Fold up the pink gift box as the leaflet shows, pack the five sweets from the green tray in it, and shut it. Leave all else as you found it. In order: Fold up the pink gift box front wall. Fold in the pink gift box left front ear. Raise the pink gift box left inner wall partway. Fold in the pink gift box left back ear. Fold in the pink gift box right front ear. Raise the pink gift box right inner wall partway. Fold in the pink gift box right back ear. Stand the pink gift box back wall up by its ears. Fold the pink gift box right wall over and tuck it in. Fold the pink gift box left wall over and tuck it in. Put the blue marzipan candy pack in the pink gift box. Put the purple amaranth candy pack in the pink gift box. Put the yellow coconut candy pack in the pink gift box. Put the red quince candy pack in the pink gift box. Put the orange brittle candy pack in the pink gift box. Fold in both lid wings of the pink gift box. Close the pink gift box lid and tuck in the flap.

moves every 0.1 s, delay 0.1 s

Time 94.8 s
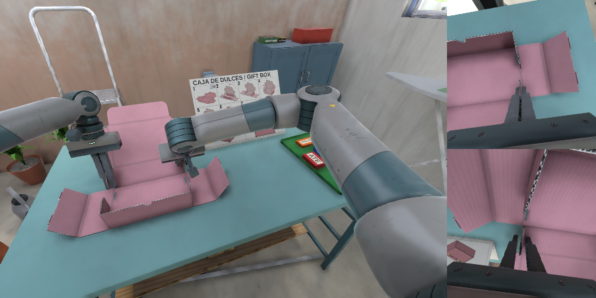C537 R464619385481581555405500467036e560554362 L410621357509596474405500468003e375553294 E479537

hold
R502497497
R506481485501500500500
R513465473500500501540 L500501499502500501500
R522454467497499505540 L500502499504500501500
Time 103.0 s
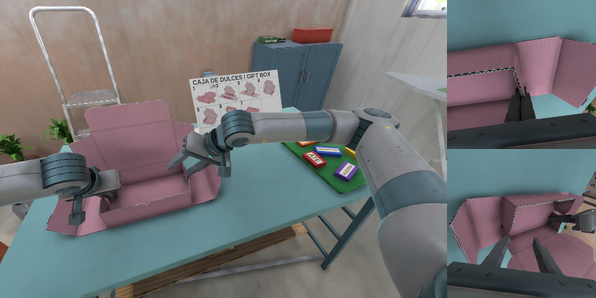C537 R466608363441576527420447473059e588562358 L411627354483585549406500467003e355556272 E479537

R498506499506500481496
R498508499507500477500
R499508499509500473494
R500509500509500472500
R501509500509500474491
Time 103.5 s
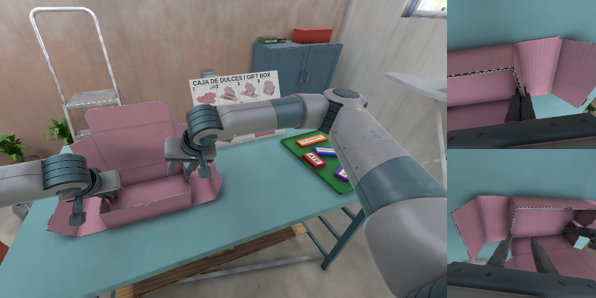C537 R465612363468588536407479469049e565552362 L411628354483585549406500467003e355557272 E479537

R503513501506500482500
R505516501503500490487
R508518502
R509516502500500499489
R509517502
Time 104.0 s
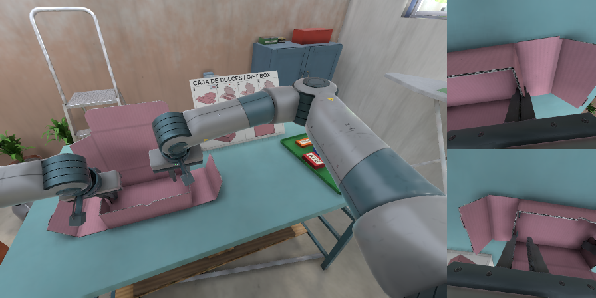C537 R467616364487590543405501469017e556549363 L411628354483585549406500467003e355557272 E479537

R508518503498500500484
R507518502
R505519502
R504518502497501500500
hold
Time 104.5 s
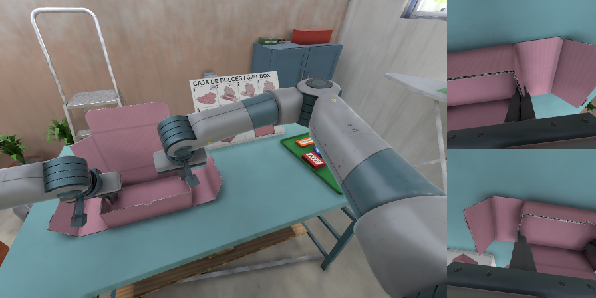C537 R469616365486589544405501468000e558550363 L411628354482584551406500467003e354558273 E479537

hold
R503509501
R504499501
R504488501
R505476501497500501500
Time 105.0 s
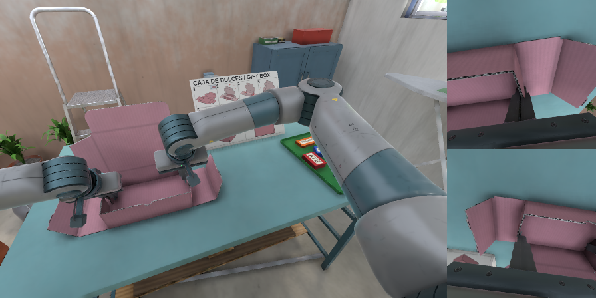C537 R470615364487590542405501468000e559549362 L411627354482584551405500467003e354557272 E479537

R509463502498500504500
R517457504497500507540
R528459510495500515540
R538467515492500522540
R543483517490500529540e610526473
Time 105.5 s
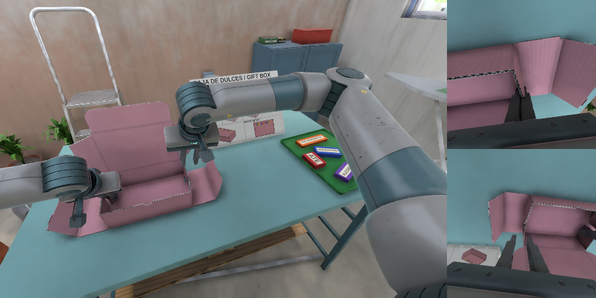C537 R478599367473589537406485469040e579544359 L411627354482584551405500467003e355557272 E479537

R542498516489500533540e612540462
R538515513489500535529
R532527511489500535500
R516541505490500531500
R497549500492500526500
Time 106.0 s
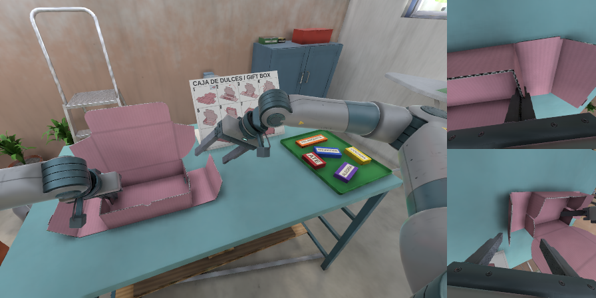C537 R492605373433571523426438475096e620564341 L411628354482584551406500467003e354558271 E479537

R480545493495500517500
R472534490497500510500e491525504
R475519491
R483508494
R491497497
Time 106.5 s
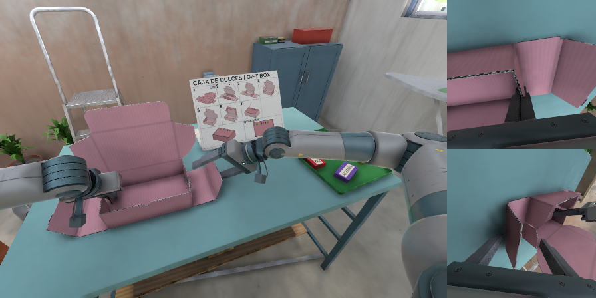C537 R484617370423560520437426479096e620574340 L411627354482584551406500467003e354557272 E479537

R493488497
R491479497500500499500
R486472495501500498500
R479469493501500497500
R473469491502500496500
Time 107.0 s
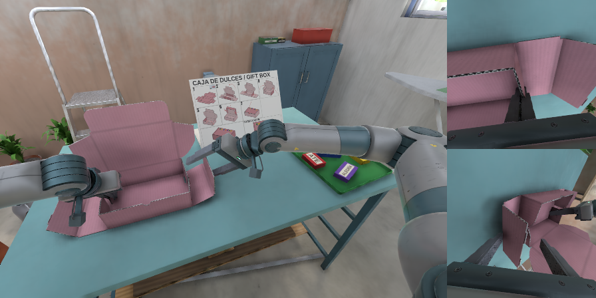C537 R480608368425562521434428478097e615570344 L411627354483585549406500466003e354557272 E479537

R468475489502500496500
R467481488502500496500
R471489490501500496500
R477495492501500497500
R486499495
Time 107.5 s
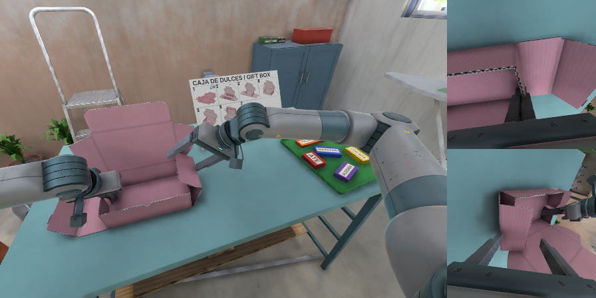C537 R468600365429567523430433477096e600566353 L411627354482585550406500467003e354557272 E479537

R494502498
R511505503498500503500e517502492
R527510509497500506500e538506481
R539520513497500507500
R542530514498499507500
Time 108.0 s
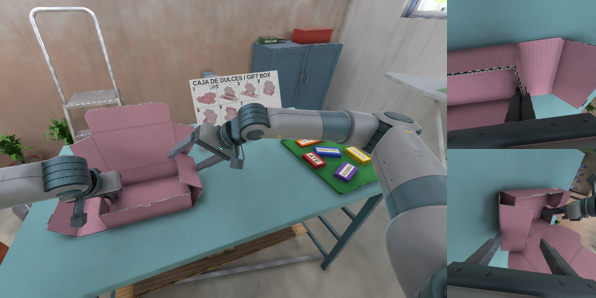C537 R474602366426564522432430478096e608567349 L411627354482585550406500467003e354557272 E479537

R538539512498500505500
R531543510499500504500
R518534505 L500511499
R506521502
hold
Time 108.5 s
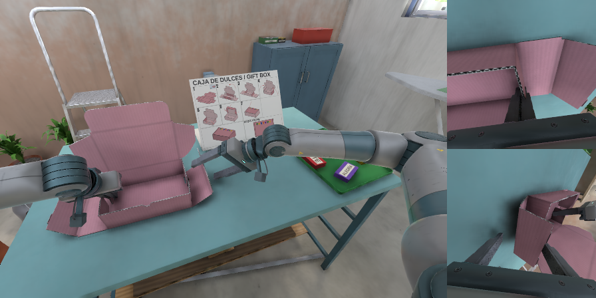C537 R485616370423560520437426479096e620574340 L411627354482585550406500467003e354557272 E479537

R498504499
hold
hold
hold
R491497495499501503500
R484492491498502506500
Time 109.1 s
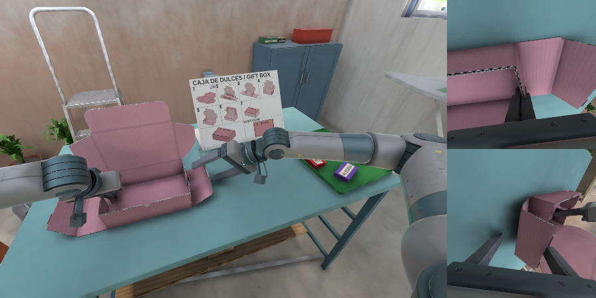C537 R484617370422560520437425479096e620575340 L411627354482584550406500467003e354557272 E479537

R479484489497501509500
R479478491496501512500e496505502
R480474493495500514500e498503501
R481473493495500516500
R481477494495500515500
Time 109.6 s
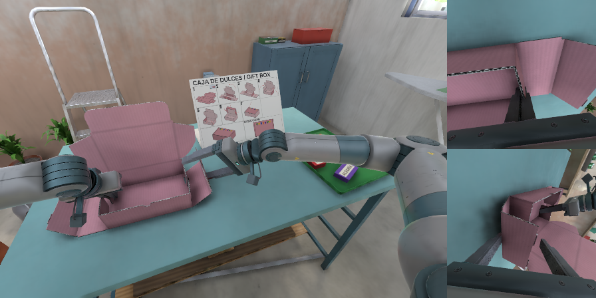C537 R476608366414547518450415485096e618577341 L411627354482584550406500467003e354557272 E479537

R480482493496500513500
R483489494
R488495496499500504487
R494501498500500501500
R497506499501500498481
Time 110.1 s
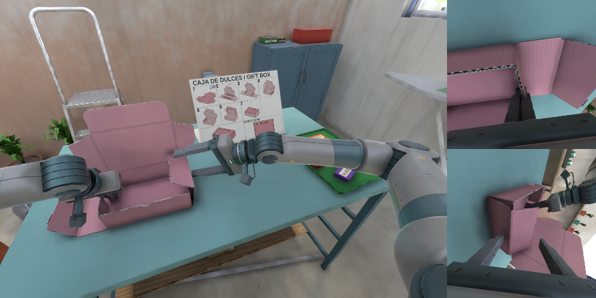C537 R470603364409538517460409488084e615581341 L411627354482584551406500467003e354557272 E479537

R497509499503500491500
R495510498505500484496
R493509498507500477500
R491509497509500472496e458471530
R491509497510500469500e446463533
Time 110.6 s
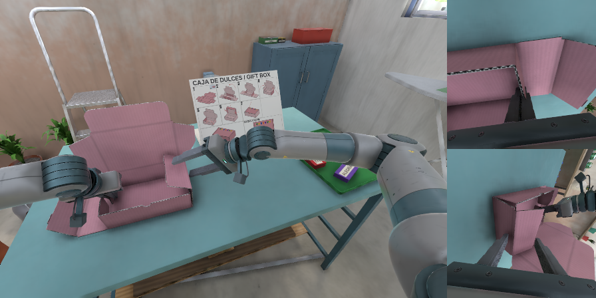C537 R468606364420556521440422481065e606576348 L411627354482584550406500467003e354557272 E479537

R492509497510500467494e439459533
R495508498509500471500e443465526
R496507499507500476500
R498506500506500480500
R498506500506500481496
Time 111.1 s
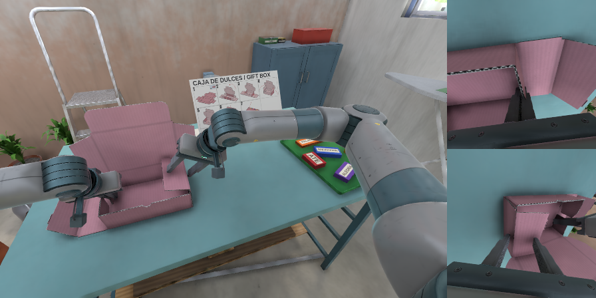C537 R466609363448580529415454473059e584563359 L411627354482584550406500467003e354557272 E479537

R498508499507500477500
R498509499509500473494
R499509500509500471500
R499510500508500474490
R502514501506500482500
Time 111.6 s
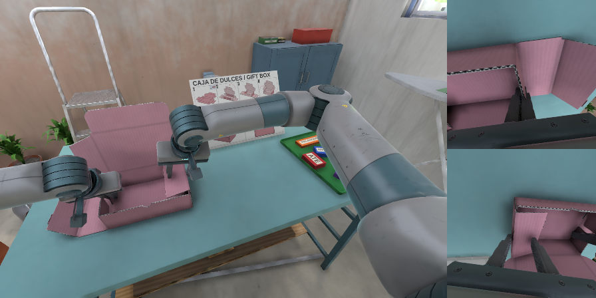C537 R466612363480590539405492470042e560552362 L411628354482585550406500467003e354557272 E479537

R502518500503500492485
R504521501
R503522500499499501490
R505518501499499500490
R505516501499500501490
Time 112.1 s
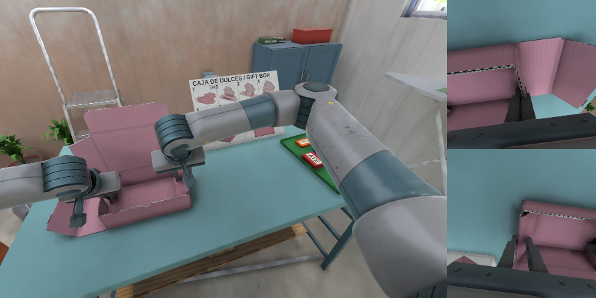C537 R468617364487590542405500470023e557552363 L410628354482585550406500467003e354558272 E479537

R505515501499500500490
R503513501499500500490
R502512500499500500491 L501511499
R501510500499500500493
R501510500499500499493
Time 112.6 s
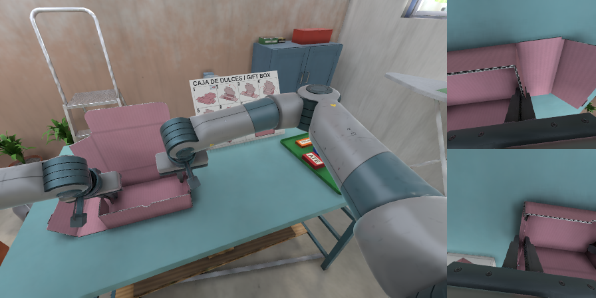C537 R469618364486589543405500470013e559554363 L411628354482584550406500467003e354558272 E479537

R500509500499500499494
R500509499499500499494
R500509499499500499495
R500509499499500500495
hold
